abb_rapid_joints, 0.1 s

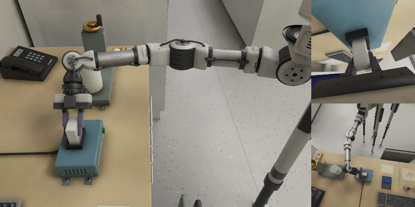R joints -26 87 -81 34 -55 81 102, 652 593 124, -49 51 -70, -71 -70 -1, 32. Torso joints 599. Camera 79 820 765, 50 -54 -68, -73 -68 0
MoveAbsJ [-25.8,87.3,-80.8,34.0,-55.2,81.4,102.0], vmax, fine, tool0;
g_MoveTo 31.7;
Set_torso [598.7];

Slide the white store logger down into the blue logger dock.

MoveAbsJ [-26.2,87.1,-80.8,33.2,-55.3,81.4,101.5], vmax, fine, tool0;
g_MoveTo 53.7;
